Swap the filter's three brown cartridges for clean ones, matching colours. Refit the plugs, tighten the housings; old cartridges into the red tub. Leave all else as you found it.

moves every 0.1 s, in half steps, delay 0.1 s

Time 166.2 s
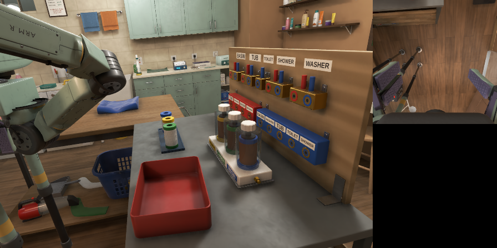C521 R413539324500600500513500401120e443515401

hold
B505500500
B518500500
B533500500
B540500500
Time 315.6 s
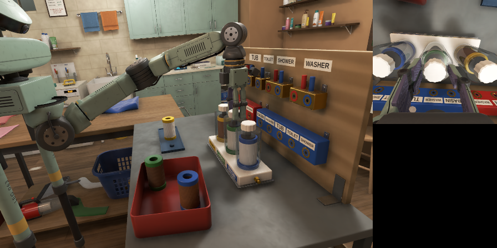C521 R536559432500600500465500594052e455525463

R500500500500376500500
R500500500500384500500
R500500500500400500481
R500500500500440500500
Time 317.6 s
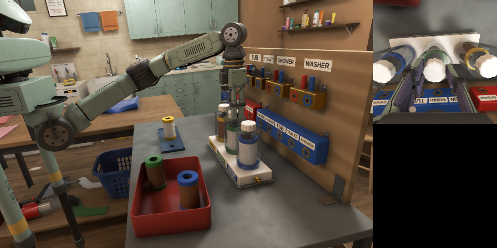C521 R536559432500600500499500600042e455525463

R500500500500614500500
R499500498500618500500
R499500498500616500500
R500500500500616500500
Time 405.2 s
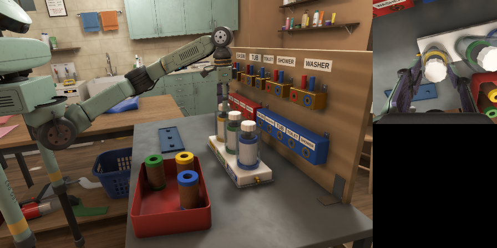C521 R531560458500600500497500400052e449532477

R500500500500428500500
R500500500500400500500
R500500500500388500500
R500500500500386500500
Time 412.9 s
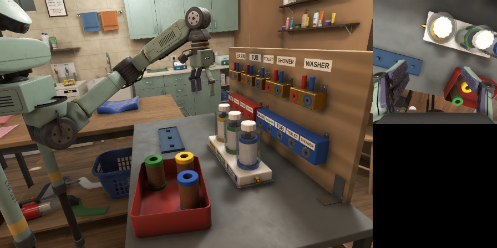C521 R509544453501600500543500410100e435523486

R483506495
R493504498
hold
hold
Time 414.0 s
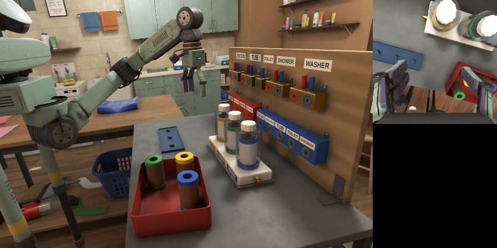C521 R504544452500600500543500410100e432524489

done
